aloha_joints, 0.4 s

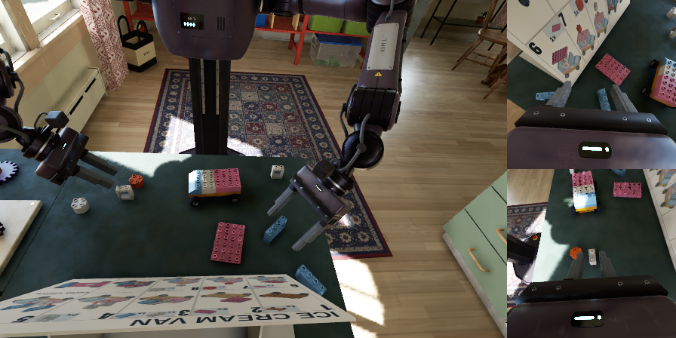R joints 104 56 -125 89 -37 45 -137, 523 -195 79, -4 71 -71, 100 6 0, 29. L joints 103 43 -124 74 -26 32 -104, 665 190 97, 30 -58 -76, -89 -46 1, 76. Torso joints 623. Base. Camera 942 61 553, -69 12 -72, 6 99 10
[1.792, 0.757, -2.168, 1.294, -0.459, 0.560, -1.808, 0.69, 1.810, 0.971, -2.181, 1.547, -0.648, 0.790, -2.386, 0.26, 0.623, 0.000, 0.000, 0.000]

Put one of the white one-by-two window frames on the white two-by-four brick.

[1.668, 0.705, -2.131, 0.999, -0.379, 0.661, -1.792, 0.69, 1.803, 0.960, -2.185, 1.539, -0.645, 0.794, -2.397, 0.26, 0.623, 0.000, 0.000, 0.000]
